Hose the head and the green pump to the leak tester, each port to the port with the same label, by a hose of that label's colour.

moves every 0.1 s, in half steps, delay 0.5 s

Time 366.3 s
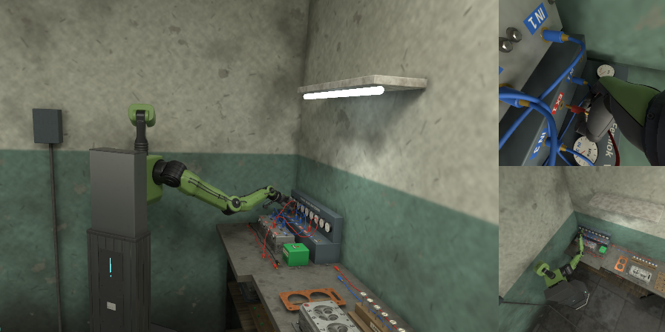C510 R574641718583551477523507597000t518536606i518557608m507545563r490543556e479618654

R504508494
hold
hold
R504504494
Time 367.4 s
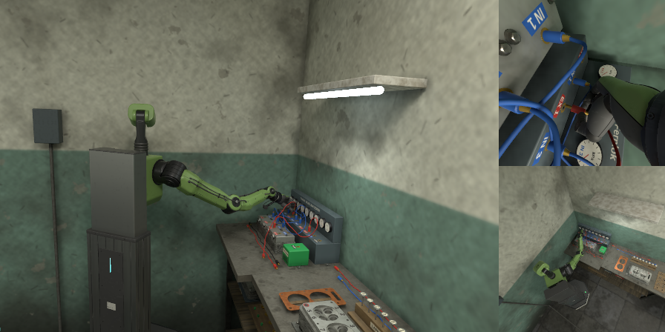C510 R574642719582552478523506597000t518536606i518557608m507545563r490543556e479618654

R499508492
R495508493
R493508492
R491510493497500499500
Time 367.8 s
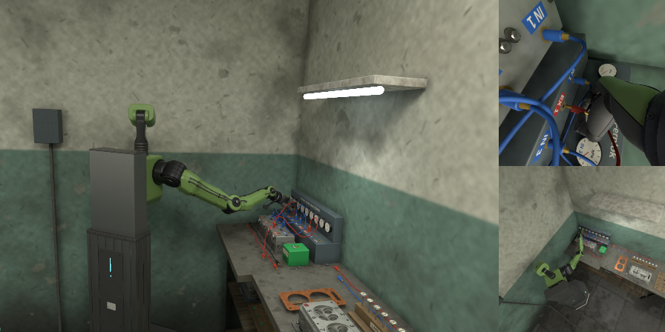C510 R574642718582552477523506597000t518536606i518557608m507545563r490543556e479618654

R490508497504496494500
R491508499510494492500
R493506498508494493500
hold
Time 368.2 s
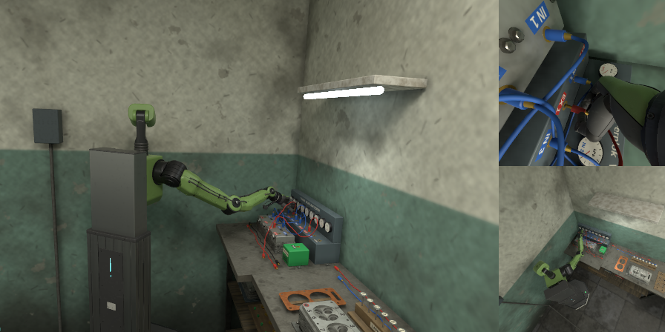C510 R573642717582552477524506597000t518536606i518557608m507545563r490543556e479619653

hold
hold
hold
hold
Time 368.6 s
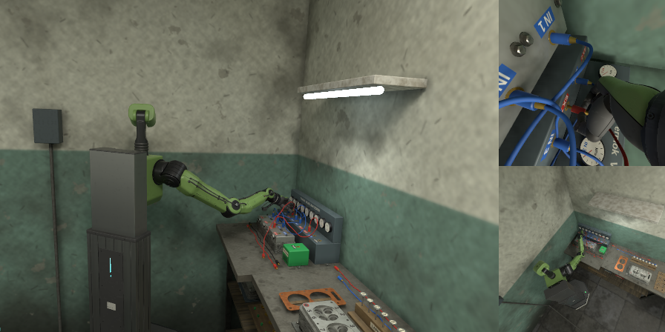C510 R572643717585550481521501598000t518536606i518558608m507545563r490543556e479622648

R498510501501502504500t504526481i507474480
R497514499502504506500t504527480i507473479
R496518500504502505500i507473478
R497522499505500502500
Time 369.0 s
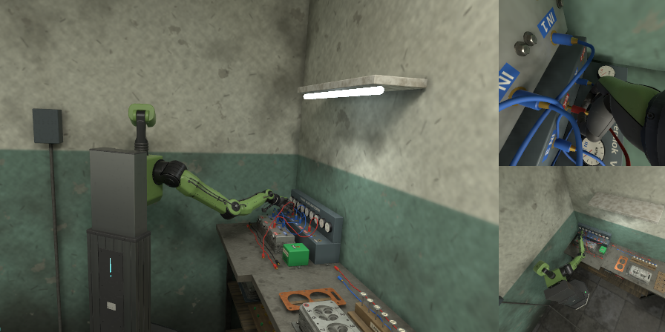C510 R572643717585549482521500598000t518536606i518558608m507545563r490543556e479622648

R499526496509498501500
R499528496511498500500
R498532494511498500500
R502536495509498501500
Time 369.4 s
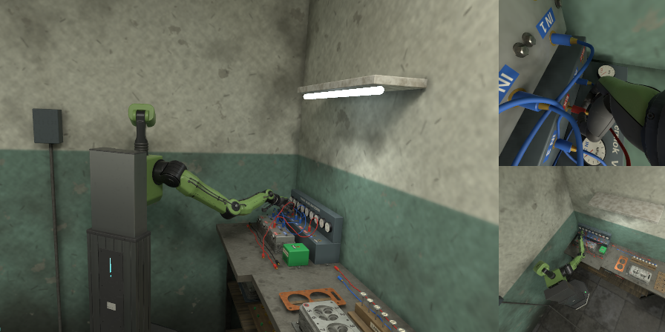C510 R572643717584551482522499598000t517536606i518558608m507545563r490543556e479622648

R502540495507498502500
R502542495507498502500
R502542493510496503500
R502538493512496502500
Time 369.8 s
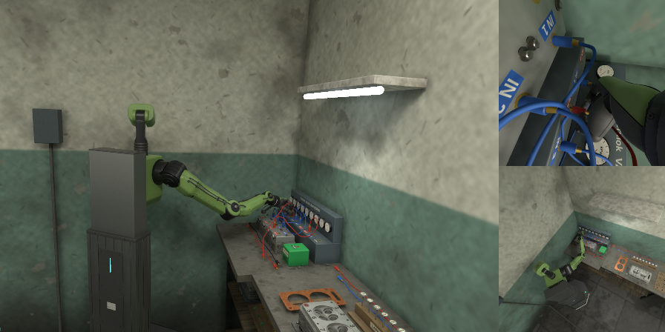C510 R571645717585551487521491597000t515536606i518558608m507545563r490543556e478624645

hold
R502532495
R507532495488504503500
R510532498480506504500
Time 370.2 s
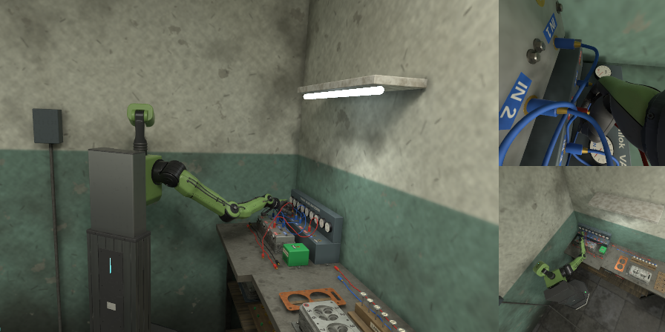C510 R571647717586551492518483597000t512537605i518559609m507545563r490543556e478625642

R509532496484504504500
R507532495495500504500
hold
R507532495499500503500
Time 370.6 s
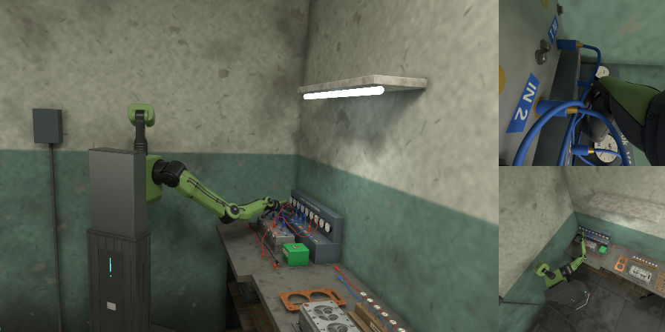C510 R571647717586551497517478596000t511538605i518560609m507545563r490543556e478625641

hold
hold
R506522498487504505500
R504514500479506506500
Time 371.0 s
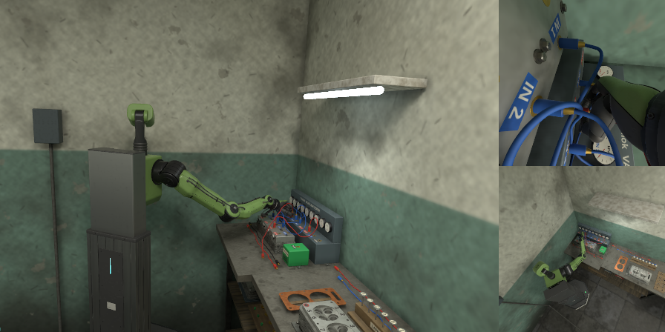C510 R571647717586551492518484597000t512538605i518559608m507545563r490543556e478625643

R504506500476506505500
R503500501478504504500
R503498501
R502496499
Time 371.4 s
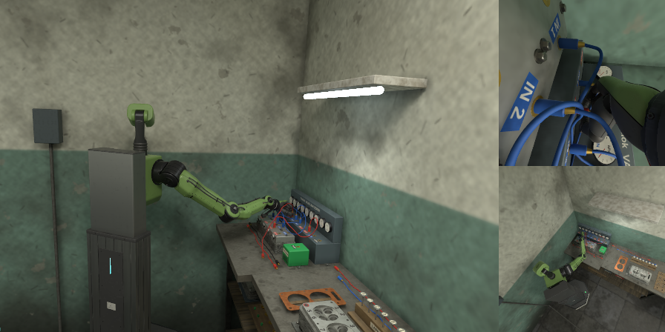C510 R571647717586551493518484597000t512538605i518560608m507545563r490543556e478625644

R502496499
R502496499498500501500
hold
hold
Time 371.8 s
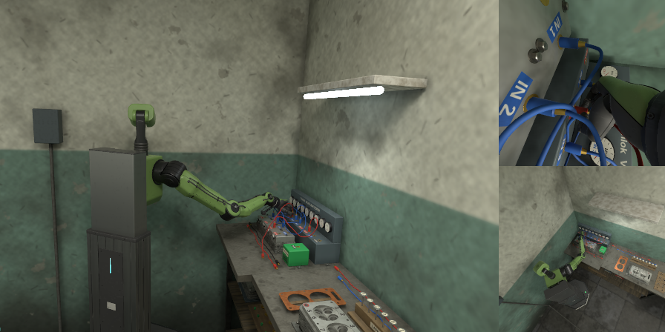C510 R571647717584552482522498598000t515537605i518559608m507545563r490543556e478623648

Rt504521486i505477485
Rt501508496i501491496
Rt500499500i500501500
Rt500498500i500502500
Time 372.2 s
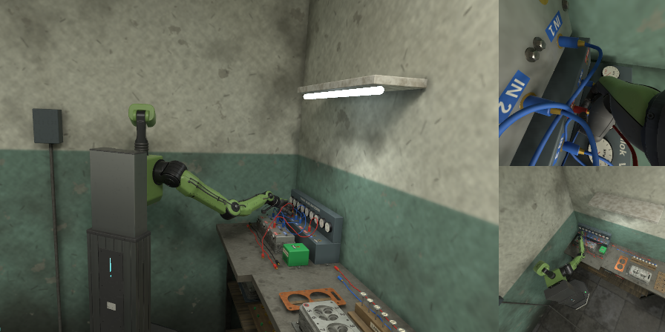C510 R572647717584551482522500598000t515537606i518559608m507545563r490543556e478623648

Rt500497500i500503500
Rt500497500i500504500
Rt500491501i499508499m500499505r500498504
Rt501493501i499508499m500498507r500499505
Rt501496500i498507499m500498507r500499505
Ri499505500m500500506r500499505
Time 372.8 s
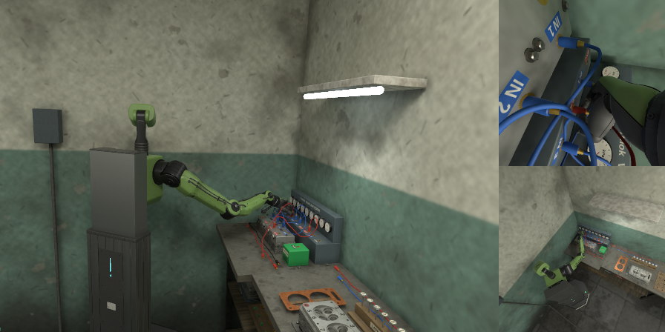C510 R572646717584551481522500598003t516534606i518561608m507545563r490543556e478622648

R495498504r500499505
R490496506t501500500r500499504
R484492508m499501503r500500503
R472482511i499502501m499500502r500500502
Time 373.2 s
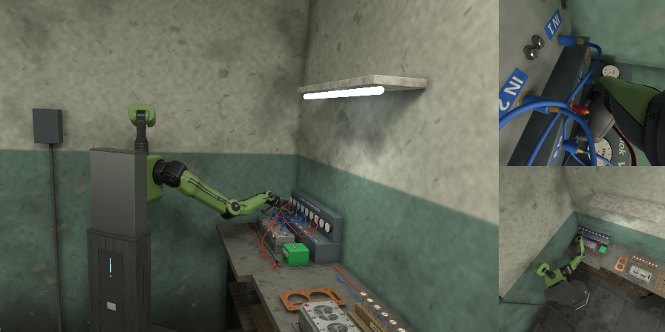C510 R572646716584552481522500598014t516526607i517568607m507543569r490542560e478622648

R461470515500498500500m500500501r500500501
R455456516501500502500
R455446507500506504500i500499500r500500499
R445434487500518515500i500497500
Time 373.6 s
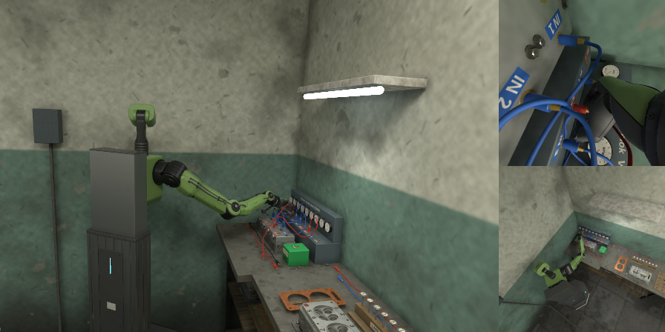C510 R571646716583552481522500597015t517526606i517569607m507543573r490540566e478623647

R426426471500530528500
R411436460505540535500i500498500
R409454454510544537500
R426480458511538528500
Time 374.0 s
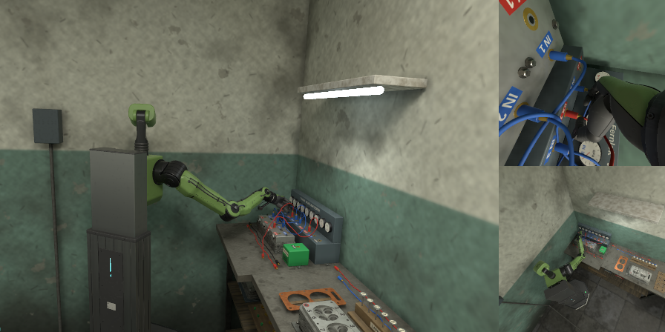C510 R564639719583553481522500598016t517526607i517571608m506543575r490540567e478624646

R450498470509526518500
R474508482
hold
R497500499
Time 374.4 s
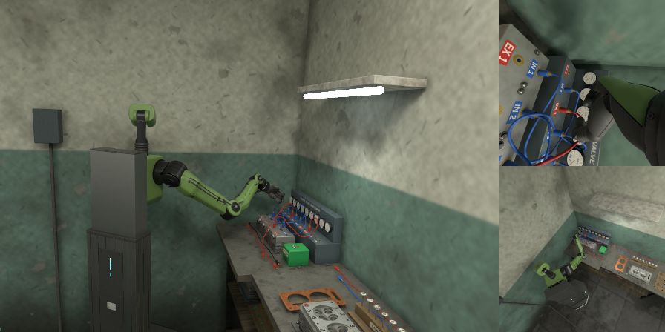C510 R548627712566567467542504591014t517526607i517568608m506543575r490540566e479623647

hold
B500500499
B502500490
B505500472
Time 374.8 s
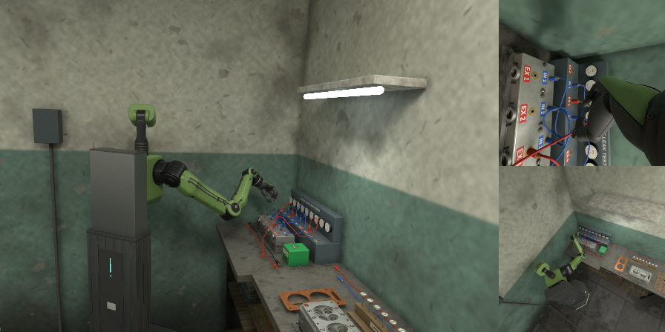C510 R538626707553575461555504583014t517526607i517568608m506543575r490540566e478624646

R502500499 B507500453
R503502497 B509500442
R503502497500502500500 B509499442
B508500450
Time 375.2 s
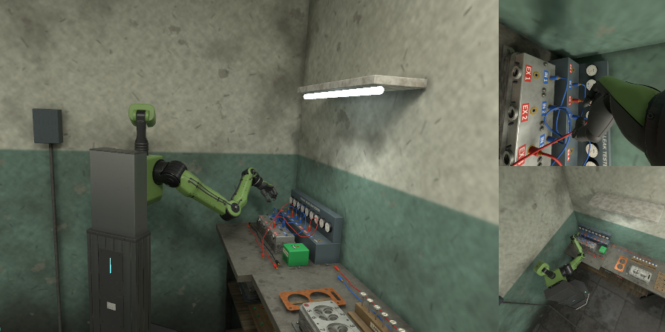C510 R539626706553576461556504583014t517526607i517568608m506543575r490540566e478624646

R499498503500500500500 B505500467
R497498503
R497498503
hold
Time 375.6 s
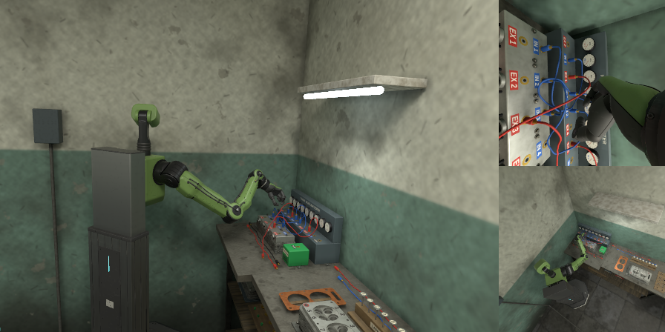C510 R551626682546575453567504574014t517526607i517568608m506543575r490540566e482623632

hold
hold
hold
R487502477505510496500
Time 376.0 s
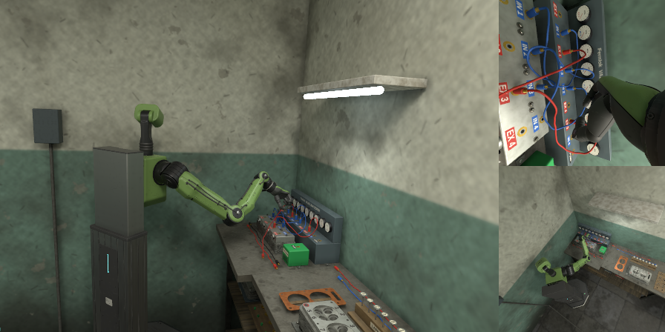C510 R555626673543576451572504570014t517526607i517568608m506543575r490540566e483623626

R471504453511518489500
R458512426516526481500
R450524412519530477500
R448548413516530485500
